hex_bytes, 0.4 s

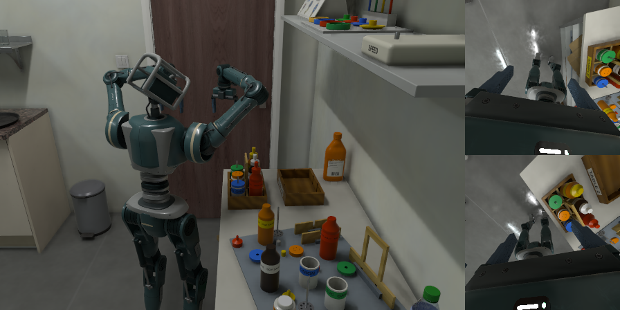R -44 560 1796, 0 100 0, 92 0 -40, 110. L -328 567 1867, 0 100 0, 92 0 -40, 110. Base. Camera 982, 0 41 91, 100 1 0

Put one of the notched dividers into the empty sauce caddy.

7B1C05A2F80080295F5D1800800800800800800000800800800
